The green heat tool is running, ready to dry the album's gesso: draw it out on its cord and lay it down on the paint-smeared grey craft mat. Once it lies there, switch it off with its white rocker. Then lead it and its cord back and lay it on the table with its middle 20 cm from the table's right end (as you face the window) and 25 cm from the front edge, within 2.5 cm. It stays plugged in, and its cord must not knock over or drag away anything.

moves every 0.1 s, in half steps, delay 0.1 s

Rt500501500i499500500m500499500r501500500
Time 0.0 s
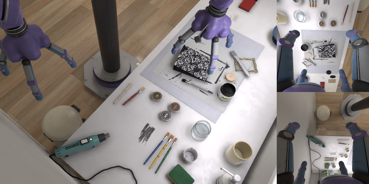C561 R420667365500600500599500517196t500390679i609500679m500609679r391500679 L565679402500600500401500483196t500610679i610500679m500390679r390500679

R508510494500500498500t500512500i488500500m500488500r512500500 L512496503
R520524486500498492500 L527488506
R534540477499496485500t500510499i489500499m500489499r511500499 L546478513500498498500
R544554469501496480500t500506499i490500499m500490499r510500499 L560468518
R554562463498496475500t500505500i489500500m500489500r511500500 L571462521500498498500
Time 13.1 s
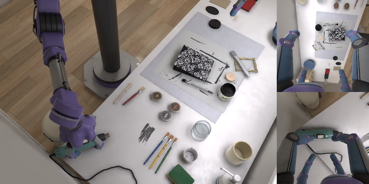C561 R451734324504600499591496459088t500446679i553500679m500553679r447500679 L614648424502600496403501477196t500610679i610500679m500390679r390500679

R484514500503498503500t500503499i496500499m500496499r504500499
R467528501507498506500t500508498i490500498m500490498r510500498
R456540502509498506500t500504499i496500499m500496499r504500499
R458544503509498506500t500507499i491500498m500491498r509500498
R465544502507498506500t500497501i504500501m500504501r496500501
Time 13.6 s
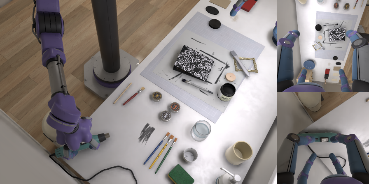C561 R444740324500600504592501460076t500452678i547500678m500547678r453500678 L614648424502600496403501477196t500610679i610500679m500390679r390500679

R477544503505500503500
R489546502501500502500t500496501
R496548501
R500544502
R500534500
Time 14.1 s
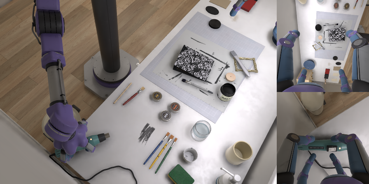C561 R440753325498600507592505461082t500449679i550500678m500550678r450500678 L614648424502600496403501477196t500610679i610500679m500390679r390500679

R500520500
hold
hold
Rt500506500i495500500m500495500r505500500
Rt500512500i489500500m500489500r511500500
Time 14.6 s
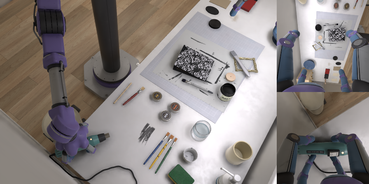C561 R440756325498600507592505461081t500450679i550500678m500550678r450500678 L614648424502600496403501477196t500610679i610500679m500390679r390500679

Rt500512500i489500500m500489500r511500500
Rt500512500i489500500m500502500r511500500
Rt500503498i495501498m501494498r505500498
Rt500510495i484501493m501480493r516499493
Rt500517490i474502487m501466485r528497486
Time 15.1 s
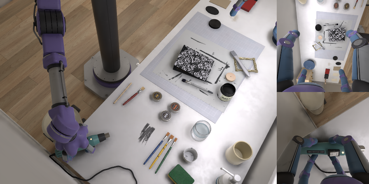C561 R439756325498600507592505461065t500461679i541499679m499545679r458502679 L614648424502600496403501477196t500610679i610500679m500390679r390500679

Rt500520490i472503486m502467485r530497485
Ri474506487m506473487r528495486
Ri475509488m510478490r524490488
Ri476510489m512480491r522487490
Ri476511489m513480491r522485490
hold
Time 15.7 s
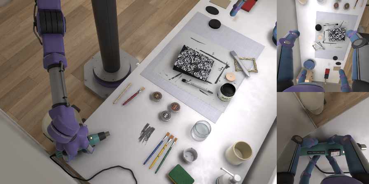C561 R440756325498600507592505461052t500464677i536495676m493535676r465507676 L614648424502600496403501477196t500610679i610500679m500390679r390500679

Rt500519491i476513488m514480490r522483489
Rm515480490r522482489
Ri476514488m516480490r522480489
R500496498
Ri475515487m517480490r522478489
hold
Rt499518491i475517487m519480490
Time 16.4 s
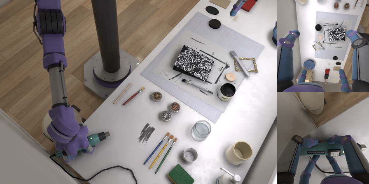C561 R440756325498600507592505461052t500463677i536495676m493535676r465506676 L614648424502600496403501477196t500610679i610500679m500390679r390500679

hold
Rt499519491i474518486m520480490
R499492504
R497480512t499519491i475519487m522480490r521478489
R494468519499502498500
R495456523495506495500
R496450528493508494500t499519491i475520487m523479489
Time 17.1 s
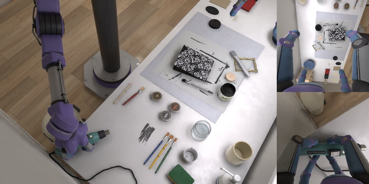C561 R439751327498600505592504460052t500464677i536496676m493535676r465506676 L614648424502600496403501477196t500610679i610500679m500390679r390500679

R501444531494510492500
R507432532492518490500
R513422534491524488500
R521414532491528486500
R526410529493532484500
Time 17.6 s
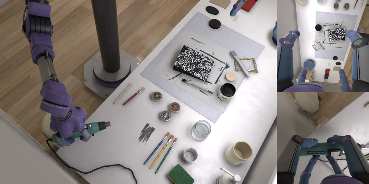C561 R440736335505600496585494448052t500464677i536496676m494535676r465506676 L614648424502600496403501477196t500610679i610500679m500390679r390500679

R532408522496534483500
R533408518500534484500
R534404514502534482500
R537402510504534482500
R537402509506534481500
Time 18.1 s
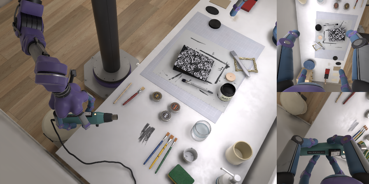C561 R450710341518598488562480424052t500464677i536496676m494535676r465506676 L614648424502600496403501477196t500610679i610500679m500390679r390500679

R541402509509534479500
R543400510509532479500t499519491
R545398508509530479500t499519491r522478489
R547400509507530477500t499519491
R547402509507528477500t499519491
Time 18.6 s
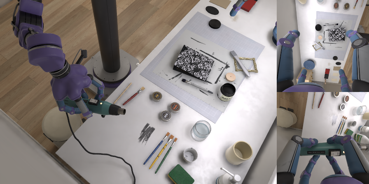C561 R460687343529595488536477410052t500464677i536496676m494535676r465506676 L614648424502600496403501477196t500610679i610500679m500390679r390500679

R551404512505524477500t499519491
R555404513505522479500t499519491
R556408515503520478500t499519491
R558410515503518478500t499519491
R563414519501514480500t499519491
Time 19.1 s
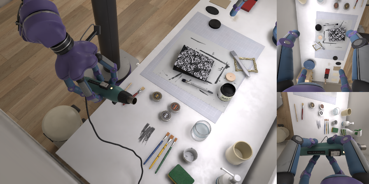C561 R476660347546587483508477403052t500463677i536496676m494535676r465506676 L614648424502600496403501477196t500610679i610500679m500390679r390500679

R569416522500512482500t498519491
R572420527500508482500t498519491
R573426529500504484500t498519491
R579432533501500488500t498519491
R584438536500498490500t498519490r522478488
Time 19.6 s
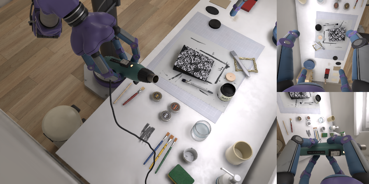C561 R494639353558579480497478402052t500463677i536496676m494535676r465506676 L614648424502600496403501477196t500610679i610500679m500390679r390500679

R587446541500494492500t498519491
R587454543502492492500t498519491
R590462545501488494500t498519491
R594472548503486497500t498519491
R595480551504484499500t498519491
